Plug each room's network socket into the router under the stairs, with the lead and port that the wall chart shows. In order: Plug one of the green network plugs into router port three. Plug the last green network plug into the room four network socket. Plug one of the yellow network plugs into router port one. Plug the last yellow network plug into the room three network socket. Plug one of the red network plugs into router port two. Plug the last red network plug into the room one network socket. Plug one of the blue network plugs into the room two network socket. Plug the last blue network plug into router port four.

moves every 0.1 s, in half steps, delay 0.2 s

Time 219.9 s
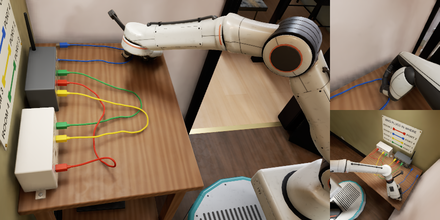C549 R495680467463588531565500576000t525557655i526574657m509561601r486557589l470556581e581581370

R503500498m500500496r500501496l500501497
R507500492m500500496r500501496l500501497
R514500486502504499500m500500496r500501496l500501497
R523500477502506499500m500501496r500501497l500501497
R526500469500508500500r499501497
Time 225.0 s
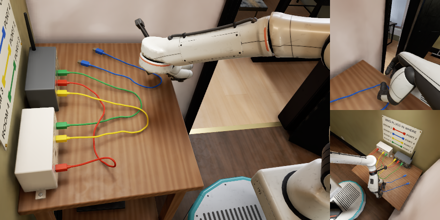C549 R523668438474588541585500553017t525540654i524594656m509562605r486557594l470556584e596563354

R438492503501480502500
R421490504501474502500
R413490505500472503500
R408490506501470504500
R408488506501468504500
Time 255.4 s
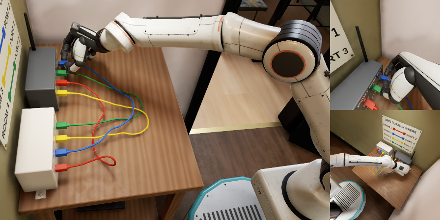C549 R444667425450584479466503594002t522550653i526586657m509561602r486558589l470555582e579580365

R501502494t505495503r500500503l501500501
R505502496502504499500t504495503i500499500r500500503
R509500498503508498500t504495503r500499502
R512500499503510498500t502495503
R513500500505510496500
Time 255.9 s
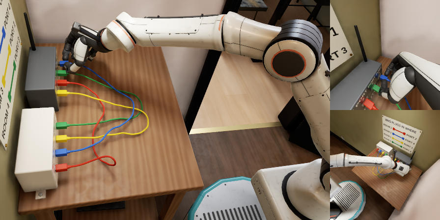C549 R445667426450584480467503595005t526548654i525587657m509562605r486558593l470555585e579580365

R514500502505510496500t499496502i500499500
R514498504503510498500
R515496503503508498500t498501499
R514496504503508498500t498503498
R508496501t498504498
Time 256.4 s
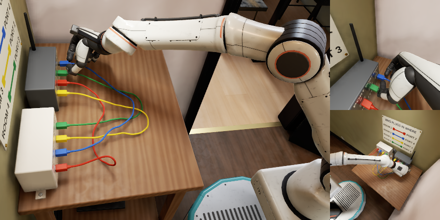C549 R448668427451586487476501597010t527543657i525587657m509562605r486557593l470555585e580578363

hold
hold
Rt500499500
Rt500504500i501495500
hold
Ri501495500
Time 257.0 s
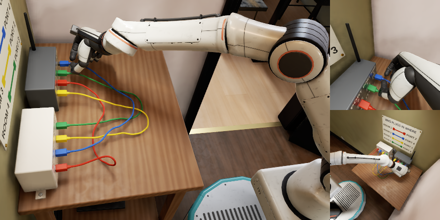C549 R449668428451587489479500598006t525547655i525587657m509562605r486557593l470555585e580578362

Rt500504500i500496500
hold
Rt500502498i500496498m500500499r500500499l500501499
Rt500501500i500499500m500501500r500500501l500501500
Rt500502498i501496498m500500499r500500499l500500499
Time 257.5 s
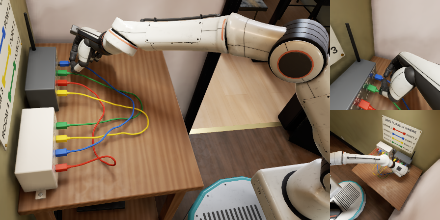C549 R449668428451587489479500598000t525553655i526581657m509562605r486557593l470555585e580578362

Rt500505498i501494497m500500496r500501496l501501497
Rt499500500i500501500m500500501r500500501l501500500
R500498500t500499501r500500502
R496498498t500498502i499504502
R493498498t500499501i499501501
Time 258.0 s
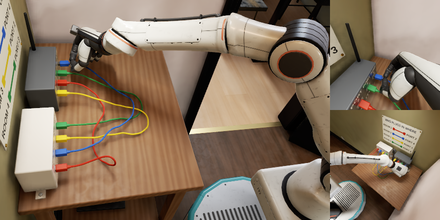C549 R449668428451587489479500598000t524554654i526579656m509562605r486557593l470556584e580578362

R492496496
R492496496
R491496495
R488496494t504500501
R485496494t505501501
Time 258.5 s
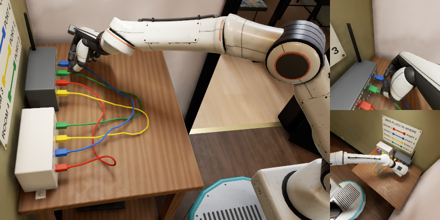C549 R448668428451587489479501598000t521553654i526580657m509562606r486557594l470556584e579579362

R485496494t507501501
R482496494t509501501
R481498492t510501501i500499499
R484498492t512501502
Rt509500501i500498499
